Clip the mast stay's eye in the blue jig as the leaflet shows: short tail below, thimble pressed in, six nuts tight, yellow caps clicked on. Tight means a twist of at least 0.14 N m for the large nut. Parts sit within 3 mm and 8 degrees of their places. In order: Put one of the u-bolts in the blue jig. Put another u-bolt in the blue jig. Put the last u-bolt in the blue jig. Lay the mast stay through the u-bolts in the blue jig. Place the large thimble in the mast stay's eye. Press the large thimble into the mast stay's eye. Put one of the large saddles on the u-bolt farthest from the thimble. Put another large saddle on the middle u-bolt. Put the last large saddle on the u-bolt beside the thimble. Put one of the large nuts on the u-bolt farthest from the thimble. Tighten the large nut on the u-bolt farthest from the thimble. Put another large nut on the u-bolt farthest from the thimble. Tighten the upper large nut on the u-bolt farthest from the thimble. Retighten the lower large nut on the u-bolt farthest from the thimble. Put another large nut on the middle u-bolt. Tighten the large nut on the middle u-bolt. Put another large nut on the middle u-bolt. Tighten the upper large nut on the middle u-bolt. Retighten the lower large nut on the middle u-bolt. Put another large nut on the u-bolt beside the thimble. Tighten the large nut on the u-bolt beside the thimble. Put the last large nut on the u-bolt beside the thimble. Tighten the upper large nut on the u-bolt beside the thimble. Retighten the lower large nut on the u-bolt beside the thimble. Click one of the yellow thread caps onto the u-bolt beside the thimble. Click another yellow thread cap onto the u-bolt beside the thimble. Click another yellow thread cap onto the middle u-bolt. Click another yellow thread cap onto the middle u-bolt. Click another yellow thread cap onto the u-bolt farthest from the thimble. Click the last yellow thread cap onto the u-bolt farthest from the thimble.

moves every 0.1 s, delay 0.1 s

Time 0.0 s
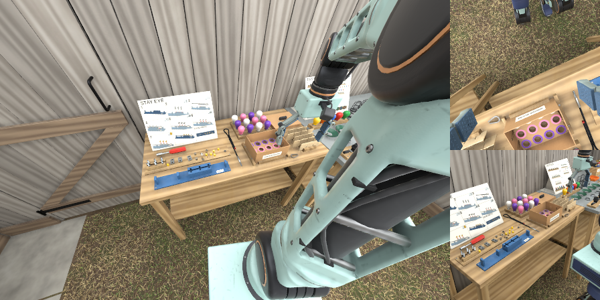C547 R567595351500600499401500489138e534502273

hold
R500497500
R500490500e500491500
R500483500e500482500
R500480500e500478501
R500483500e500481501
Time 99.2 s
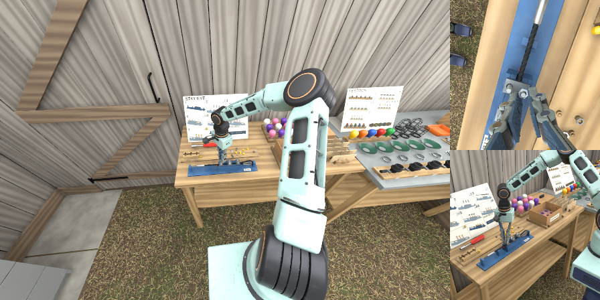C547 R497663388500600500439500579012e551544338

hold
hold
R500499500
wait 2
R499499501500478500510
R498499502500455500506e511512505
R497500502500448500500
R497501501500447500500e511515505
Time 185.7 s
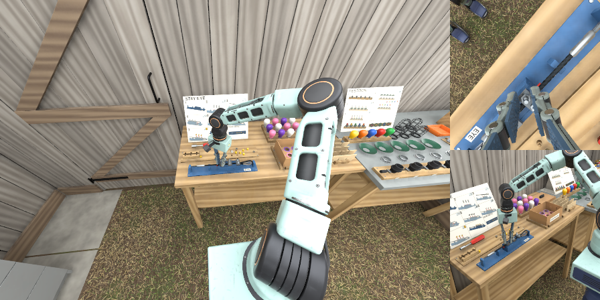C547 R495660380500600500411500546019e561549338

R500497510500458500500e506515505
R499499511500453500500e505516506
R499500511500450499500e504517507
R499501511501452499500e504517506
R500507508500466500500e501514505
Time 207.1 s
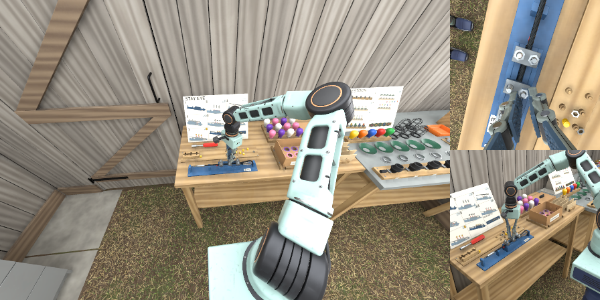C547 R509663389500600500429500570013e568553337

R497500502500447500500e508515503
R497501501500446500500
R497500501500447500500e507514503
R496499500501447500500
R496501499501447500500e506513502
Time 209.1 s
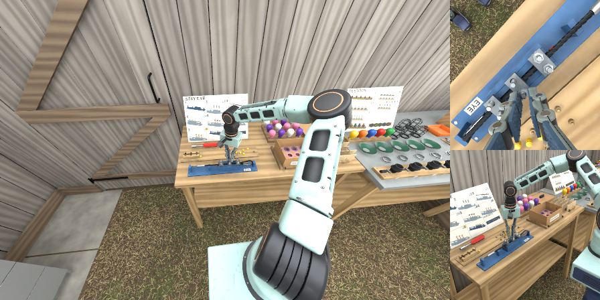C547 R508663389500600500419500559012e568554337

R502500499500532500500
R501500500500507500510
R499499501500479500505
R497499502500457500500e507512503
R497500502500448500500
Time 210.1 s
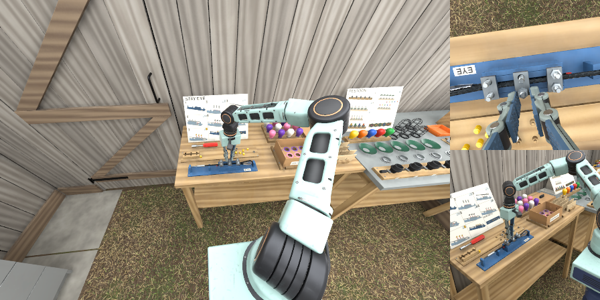C547 R506663390500600500409500458017e572562339

R497500498501447500500e505511501
R498500497500451499500
R499500498500469499500
R499500499500492500492
R501500501500521500500e500499500
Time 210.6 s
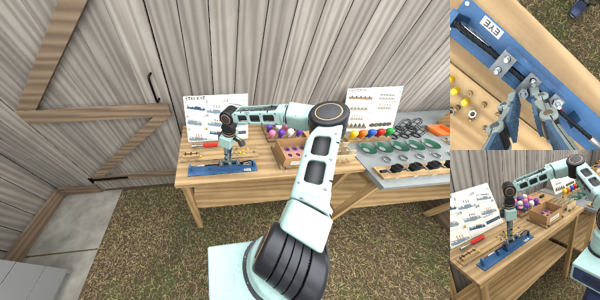C547 R505662389500600500454500411016e573565339

R502500503500543500500
R503500503500551501500e496491499
R503500502500554501500
R504500501500554500496e496489498
R504500501500554500504e495489498
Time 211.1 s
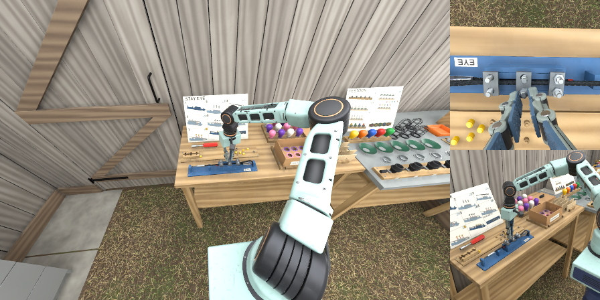C547 R507663390500600500404500473013e572562339

R504500500500553500500e495488497
R504500499500553500500e494487497
R503500498500554500500e493485497
R503500498500550500500
R502500499500531500500
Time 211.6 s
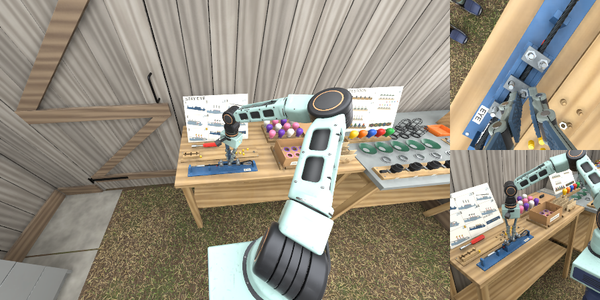C547 R509663389500600500431500573012e568553337

R501500500500511500500
hold
hold
R499499501500477500510e504508502
R497499502500455500505
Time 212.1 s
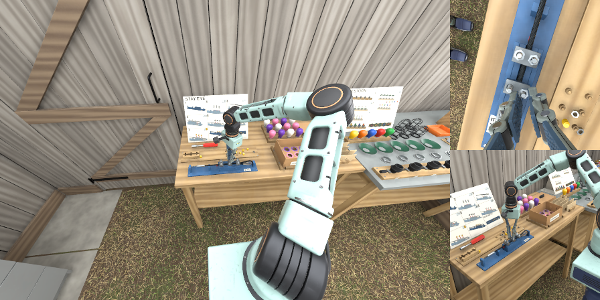C547 R509663389500600500436500577012e568552337

R497500502500447500500e507514503
R496500501501446499500e507516504
R497500500501446499500e507515503
R496500500500446500500
R496500499500447500500e504512503
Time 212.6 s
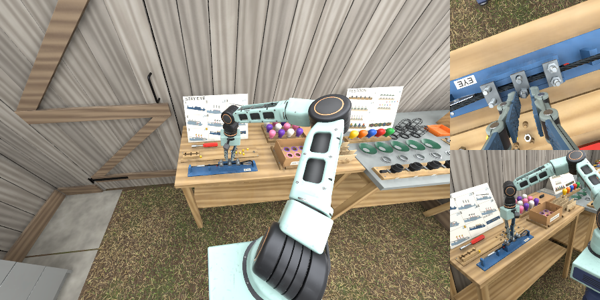C547 R507663390500600500403500477017e572561339

R496500498500447499500e505512502
R498501497500446499500e504511502
R498501497500450500500
R499500499500468500500
R499500500500493500491e501503500
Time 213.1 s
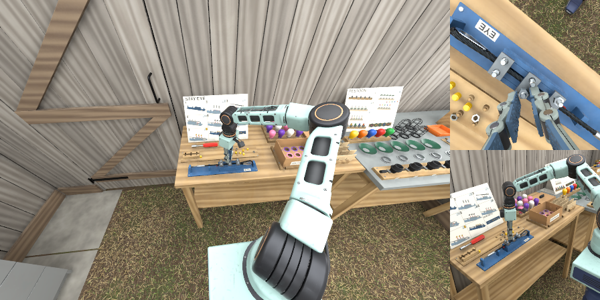C547 R506663389500600500452500412017e574566339

R500500501500521500500
R502500502500543500500e497493499
R503499503500552500500
R503499502500553500500e496489498
R504499502500554500495
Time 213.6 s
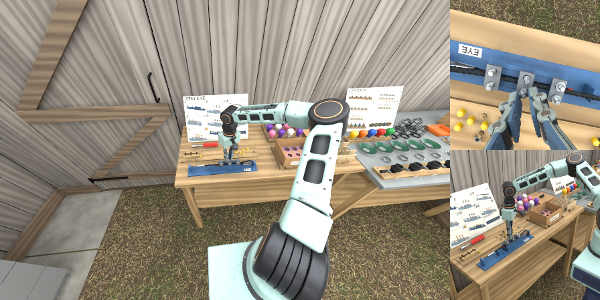C547 R506663390500600500407500463013e572562339

R504500501500553500500e496488497
R504499500500553500500e496488497
R503499499500553500500e494486497
R503499498500553500500
R503499498500550500500e494486496
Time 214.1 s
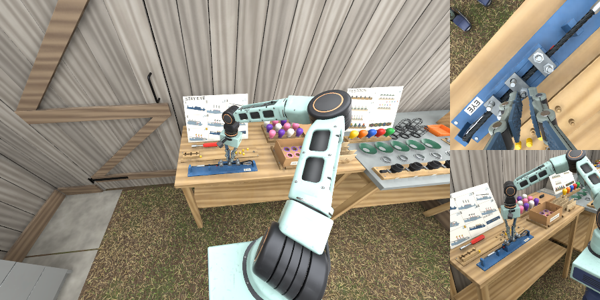C547 R508663390500600500414500550012e570557338

R502499499500532500500
R500499500500508500510
R499499501500479500506
R497499502500457500500e507512503
R498501502500448500500
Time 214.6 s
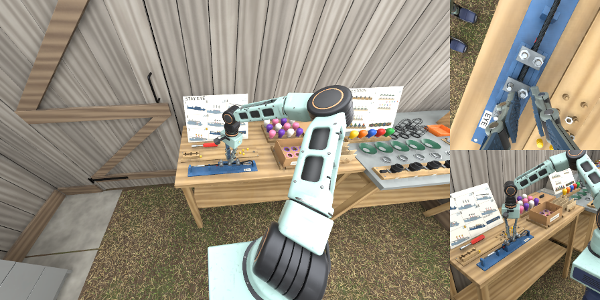C547 R508663389500600500422500563018e568554337

R497501501500446500500e507515503
R496500500501447499500
R496500500501448499500e505513503
R496499499500447500500e506514503
R497500498500446500500e505513502
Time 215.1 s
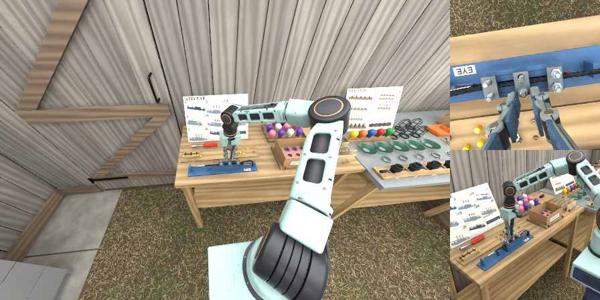C547 R507663390500600500405500468018e572561339

R498500497500447499500
R497500497500451499500e503510502
R498500498500469500500
R500501500500493500491
R501500502500521500500
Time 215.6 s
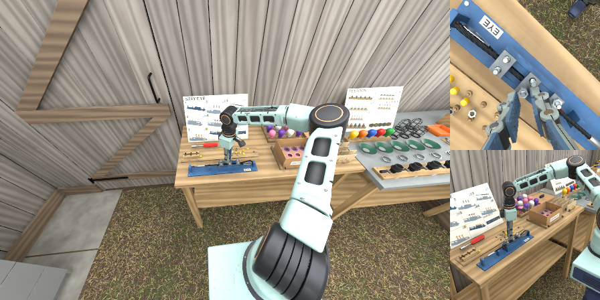C547 R505663389500600500455500411018e574567339

R501500502500542500500e496492499
R503500502500552500500
R503500502500554501500e496489498
R504500501500554501496e497490498
R504500501500553500504e496489498
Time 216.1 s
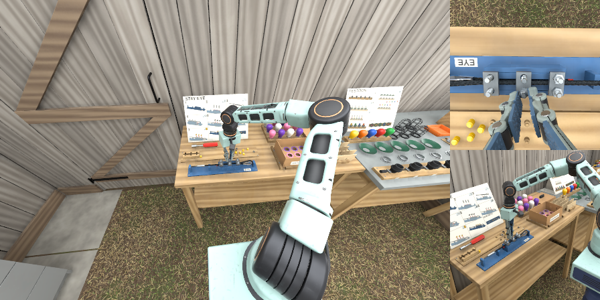C547 R507663390500600500402500482013e572561339

R504500500500554500500e494487498
R503500499500553500500e494487497
R503500498500553500500
R503500498500550500500e493486496
R502500499500531500500
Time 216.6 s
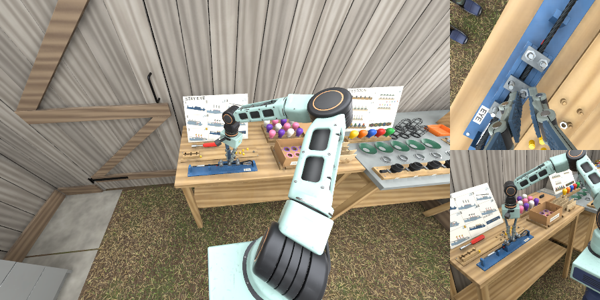C547 R509663389500600500432500573012e568554337

hold
hold
hold
R499500501500478500510
R498500502500455500505e507512503
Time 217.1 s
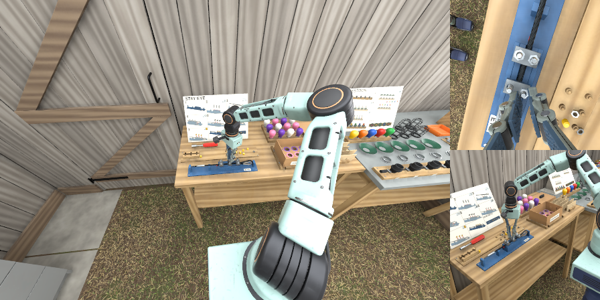C547 R509663389500600500435500576012e568553337

R497500502500447500500
R496500501500447500500e507515503
R495500500501447500500e507515503
R497500500501447499500e505513503
R497500499500447499500
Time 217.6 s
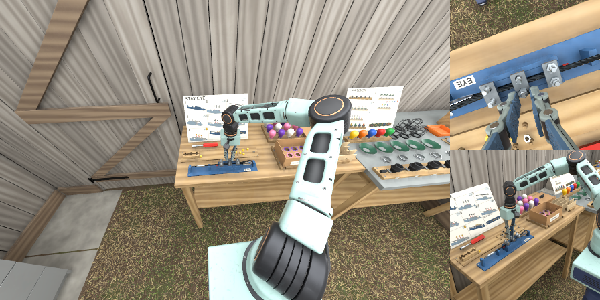C547 R507663390500600500403500478018e572562339

R496500498500446500500e504511502
R497500498500446500500e506512501
R498500497500451500500
R499500498500470499500
R499500500500494500491
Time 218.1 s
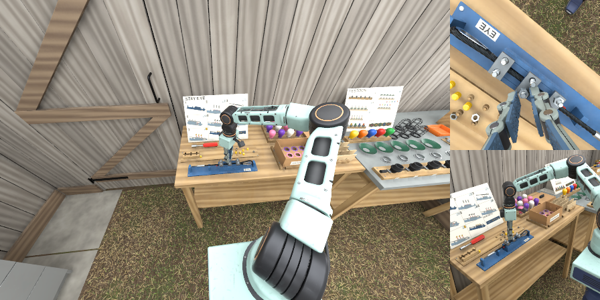C547 R505663389500600500454500411018e574566339

R500500501500521500500e499499500
R502500502500542500500
R503500502500552500500e496491499
R503500502500553500500
R504500501500554501495e496489498
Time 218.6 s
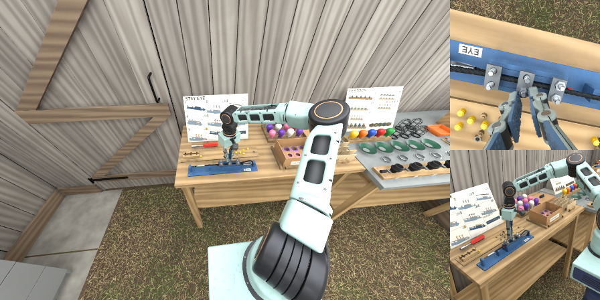C547 R506663390500600500407500463014e572562339

R504500501500553500500e497489497
R504500500500554500500e496488497
R504500499500554500500e494486497
R503500498500554500500e494485496
R503500498500550500500
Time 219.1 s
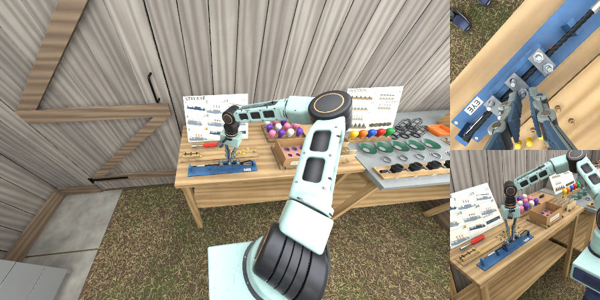C547 R508663389500600500419500559014e569556337

R501500499500531500500
R500500500500507500510
R499500501500479500504e505508502
R498500502500457500500
R497500502500449500500e507514503
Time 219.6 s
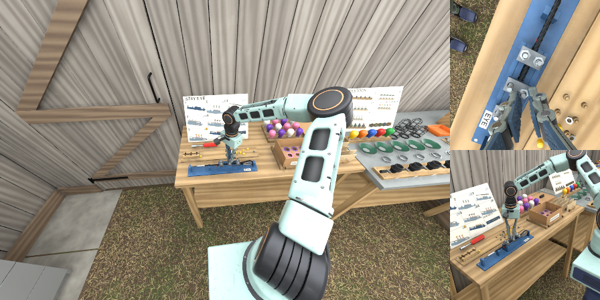C547 R508663389500600500417500555013e569556337

R497500501500446500500
R496500501500446500500e506514503
R496500500500447499500e505514503
R496500499501446499500e505512502
R497500498500447500500e505510501
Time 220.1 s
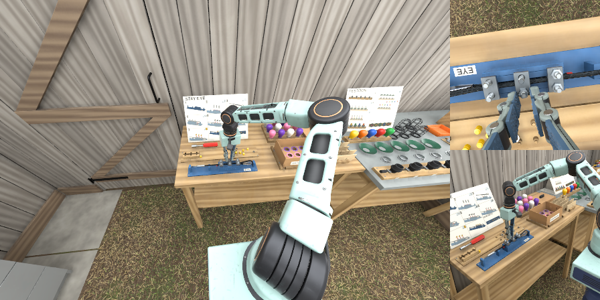C547 R506663390500600500406500467018e572562339

R498500497500447500500e505510501
R498500498500451500500
R498500498500470500500
R499500500500493500491e500503501
R501500501500521500500
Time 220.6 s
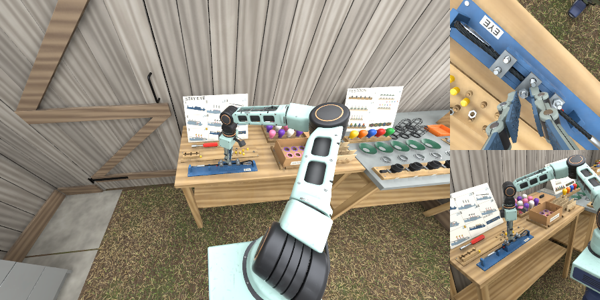C547 R505663389500600500455500411018e574566339

R502500503500543500500e496493500
R502500502500552500500
R503500502500554500500e496490498
R504500501500553500494
R504500501500553501500e496489498
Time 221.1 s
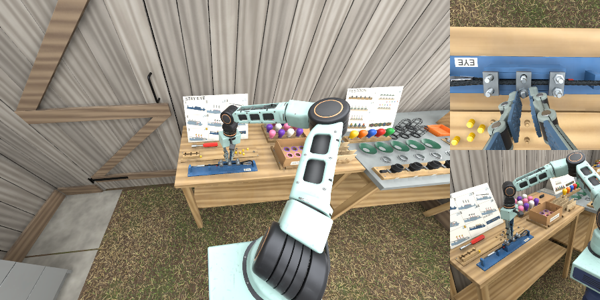C547 R507662390500600500404500473014e572562339

R504500500500554501500e497489497
R504500499500554500500e495488497
R503500498500554500500e493486497
R503500498500550500500
R501500499500530500500
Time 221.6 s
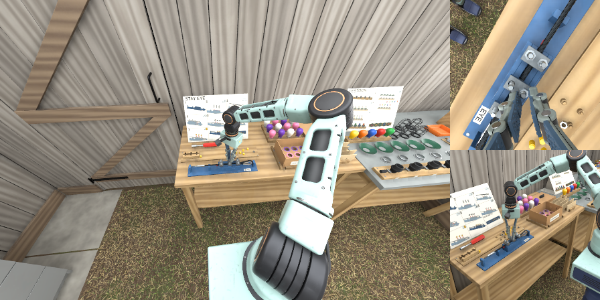C547 R509663389500600500425500567014e570556337

R500500500500511500500
hold
hold
R499500501500478500510e506509502
R498500502500455500504
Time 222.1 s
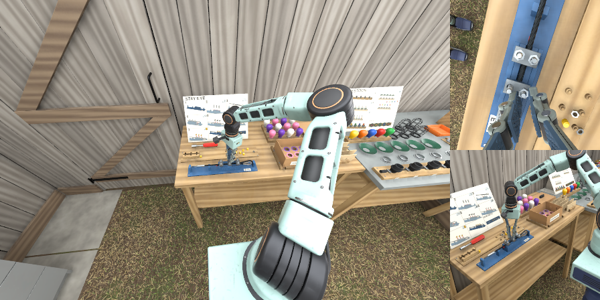C547 R509663389500600500429500570016e569555337

R498500502500447500500e508515503
R497500501500446499500
R496500500500447499500e505514503
R495500500500446500500e506515503
R497500499500447500500e505512502
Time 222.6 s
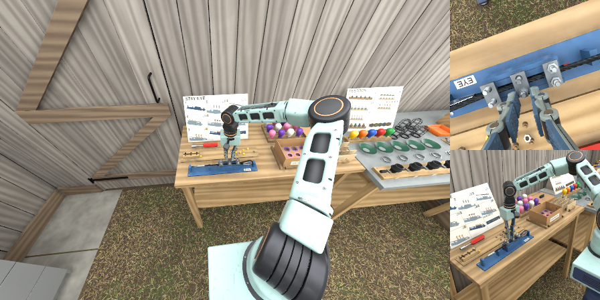C547 R507663390500600500403500478018e572562339

R497500499500446500500
R497500497500448500500e504509501
R498500497501451500500e505510501
R499500498501468499500
R499500500500493499491
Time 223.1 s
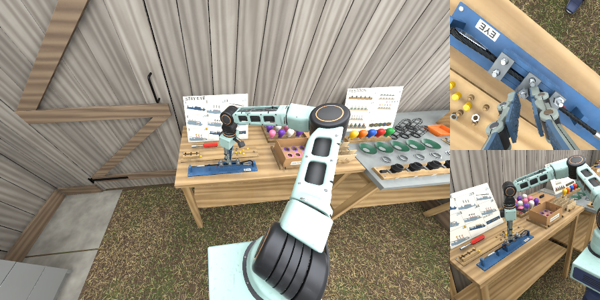C547 R505663389500600500453500412018e574567339

R500500501500521500500e498498500
R502500503500543501500
R503500502500553501500e496490499
R503500502500554500500
R504500501500554500496e496489498
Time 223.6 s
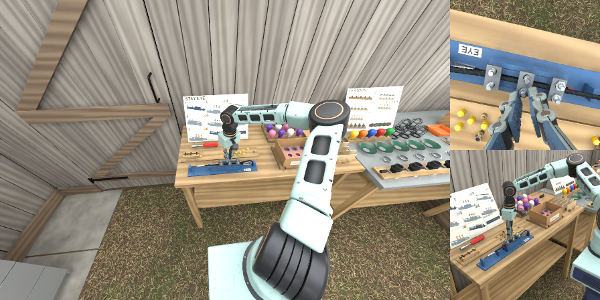C547 R506663390500600500407500462012e572563339

R504500501500554500500e496490498
R504500500500553501504e496489497
R503500499500553501500e495487497
R503500498500553500500
R503500498500550500500e493486497
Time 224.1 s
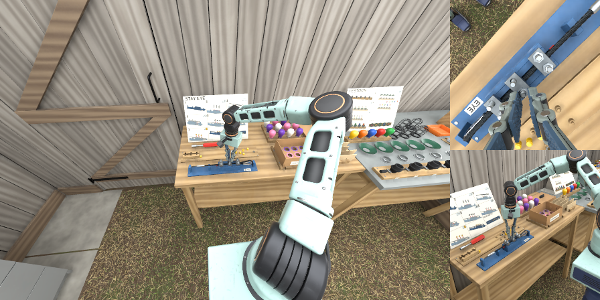C547 R508663390500600500414500551012e571558338

R501500499500531500500
R500500500500507500510
R499500501500479500505
R498500502500457500500e506512503
R497500502500449500500e507516504
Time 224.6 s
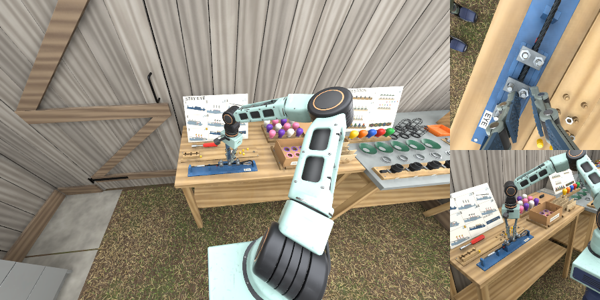C547 R508663390500600500417500555018e570556337

R497500501500446499500
R496500500500447499500e505513503
R495500500500445500500e506515503
R497501500500447500500e505513502
R497500499500447500500
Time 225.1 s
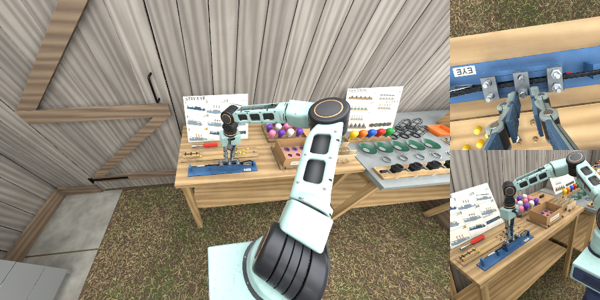C547 R506663390500600500409500459018e573563339

R497500497500446500500e505510501
R498500497501450499500
R499500498501469499500e502506501
R499500499500493500491
R501500501499521500500
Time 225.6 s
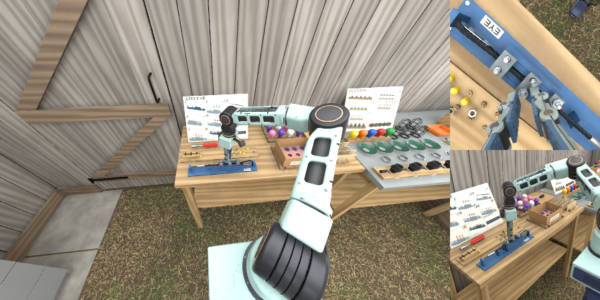C547 R505663389500600500454500411016e574567339

R502500503500543500500e497492499
R503500503500552500500
R503500502500554501500e497490498
R504500501500554501500
R504500501500554500500e496488497
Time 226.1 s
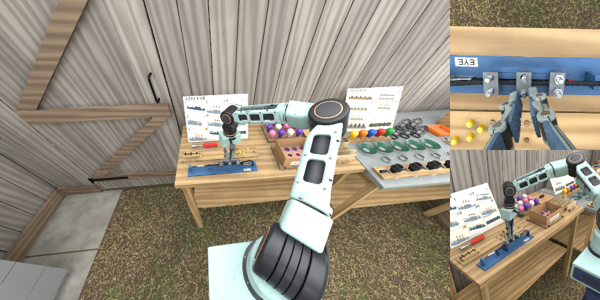C547 R507663390500600500402500482013e572562339

R504500500500554500500e495489498
R503500499500554500500e495487497
R503500499500553500500
R503500498500549500500e494487497
R502500499500531500500
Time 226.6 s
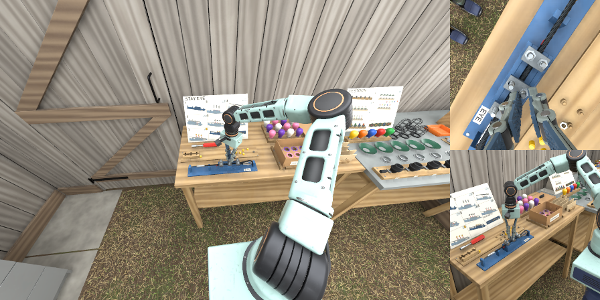C547 R509663389500600500431500573012e569555337

hold
hold
hold
R499499501500478500510
R498499502500455500505e506512503
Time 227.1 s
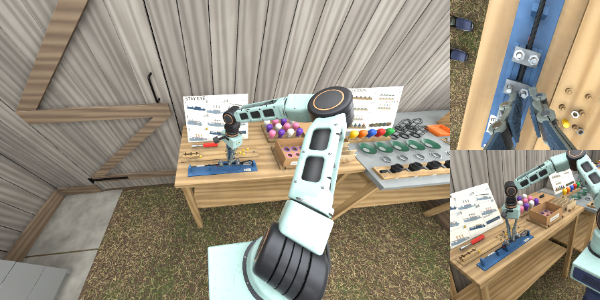C547 R509663389500600500435500576013e569554337

R497500502501447500500
R496501501501446499500e506515503
R496500500500446499500e504515504
R496500500500447500500e504513503
R496500499500446500500e505512502
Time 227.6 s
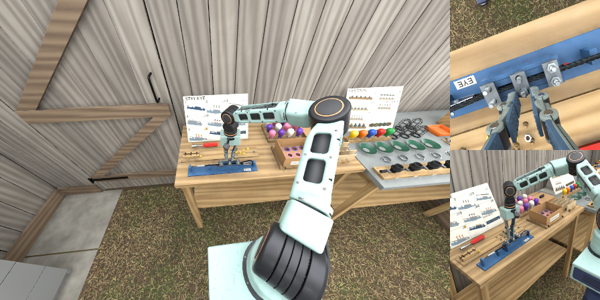C547 R507662390500600500403500477018e572562339

R497500498500447499500e504511502
R497500498500447499500
R498501497500450500500e504509501
R498502498500469500500
R500504500500490500500
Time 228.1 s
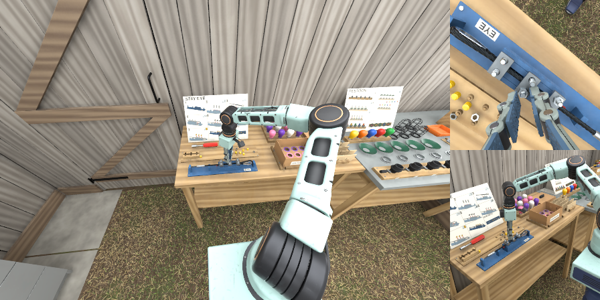C547 R505663389500600500455500411018e574567339

hold
hold
R500500500
R500499500500504500491
R501499501500523500500e499496499
R502499502500543500500
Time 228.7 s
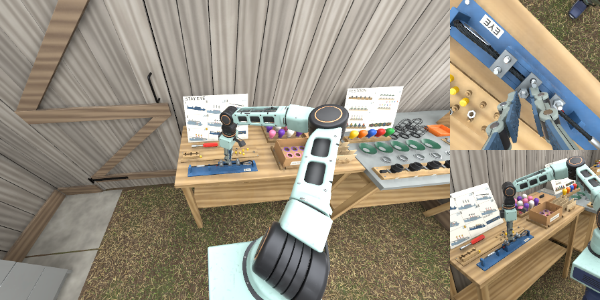C547 R505663389500600500454500411015e574567339

R503499502500552500500e496490499
R503499502500553500496
R504499502500554500504e497490498
R504499501500554500500e497489497
R504499500500554500500e496488497
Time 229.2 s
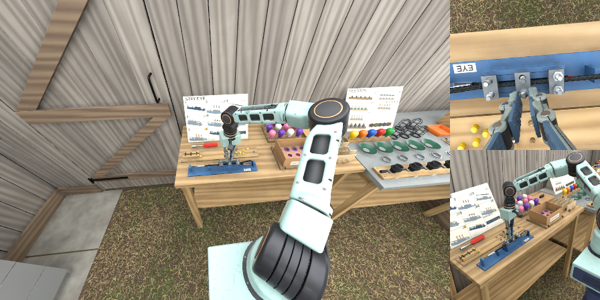C547 R507663390500600500402500482013e572563339

R504499499500554500500e495486497
R503499498500554500500e493485497
R503499498500550500500
R502499499500531500500
R500499500500506500510e500500500
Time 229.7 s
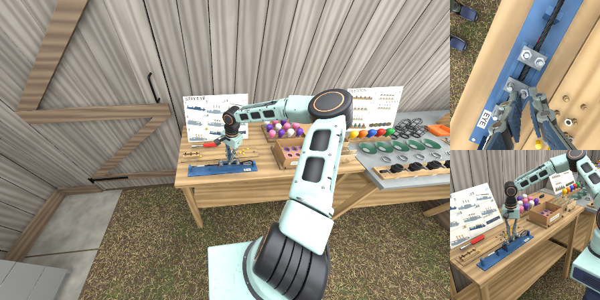C547 R509663389500600500432500573012e569555337

R499499501500479500505
R498500502500458500500e506512503
R497501502500448499500e506515504
R497500501500446499500
R496500500500446500500e504513503
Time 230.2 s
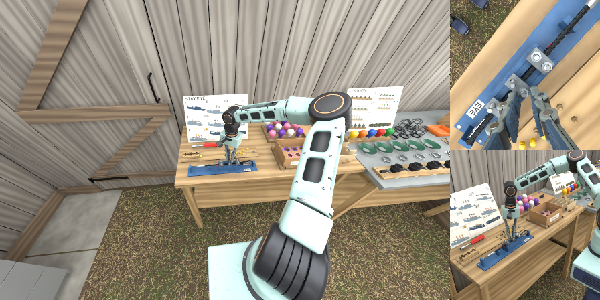C547 R508663390500600500407500538018e571559338

R496500500500446500500e506514502
R497501499501447499500e505513502
R497500498501447499500
R497500497500447500500e505510501
R498500497500450500500
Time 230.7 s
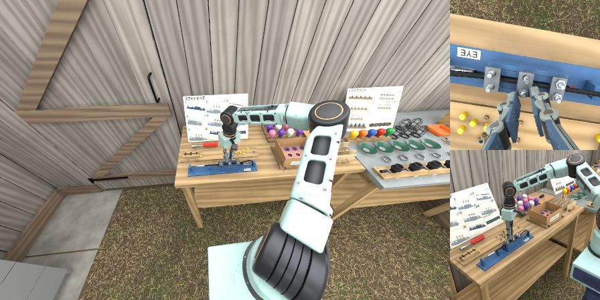C547 R506663389500600501419501441018e573565339

R498500498500470500500
R499500500500493500491
R500500502500521500500e498499501
R502500503500543500500
R503500502500552500500e496491499
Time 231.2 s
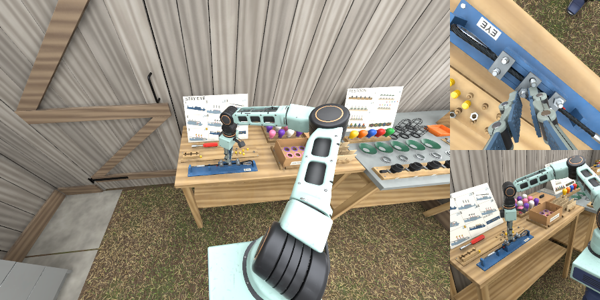C547 R505663389500600500444500417013e574567339

R503500502500554500500
R504500501499554501496e496490498
R504500500500553501500e497490498
R504500500500553500500e497489497
R503500499500553500500e495487497
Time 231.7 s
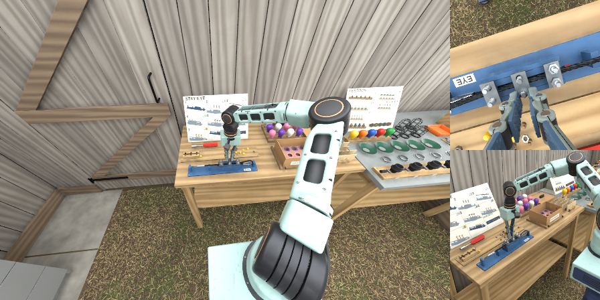C547 R507663390500600500401500513012e572560338

R503500498500553500500
R503500498500549500504e494486497
R502500499500530500500
R501500500500510500500
R500500500
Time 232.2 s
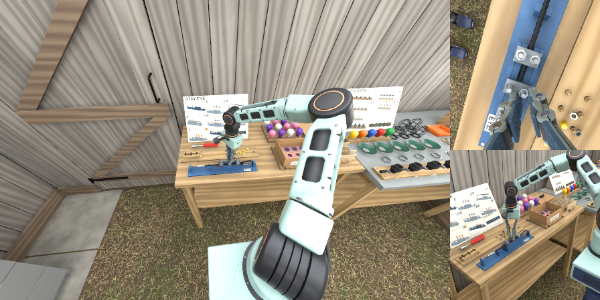C547 R509663389500600500437500578012e569555337

hold
hold
hold
R499500501500478500510
R498500502500455500505e506513503
R497500502500448500500
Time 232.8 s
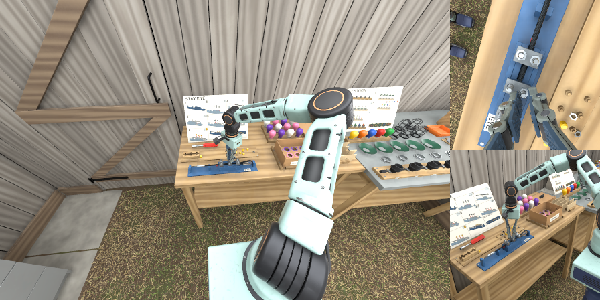C547 R509663389500600500422500563018e570557338

R496500501500447500500e506515503
R496500500500447499500e505514503
R496500500500447499500e504513503
R496500499500447500500e504511502
R497501498500446500500e504511502
